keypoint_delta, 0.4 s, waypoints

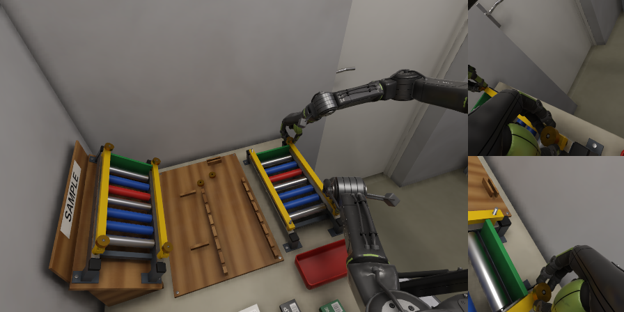R 181 687 790, 0 100 0, -73 0 68, 17, tips 15 31 124, 24 63 125, 5 63 125, -10 40 59, -21 40 53. L 277 689 469, 0 100 -1, -28 -1 -96, 18, tips 16 -30 124, 24 -63 125, 6 -63 124, -10 -40 60, -21 -40 55. Base. Camera 782, -5 70 72, 100 6 0

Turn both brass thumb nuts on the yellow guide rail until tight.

R499499501475499501524499495t504530487i497483494m500485493r499501498l500501498 L500499501493500524508500476t503466484i497518493m499515492r500499497l500499497 B500500500
